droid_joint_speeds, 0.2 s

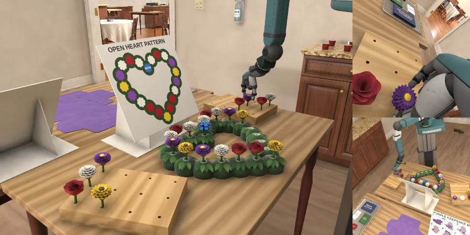R joints 63 83 97 -37 0, 295 -430 91, 0 0 -100, 45 -89 0, 33, tips 15 12 125, 15 76 125, 6 43 74. Torso joints 966. Camera 490 875 506, 9 -92 -38, -100 -9 -1

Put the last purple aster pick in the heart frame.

[0.00, 0.04, -0.05, 0.01, 0.00, 0.72, -0.001, 0.018, 0.000, 0.000, -0.013, 0.000, 0.000, 0.000, 0.000, 0.000]
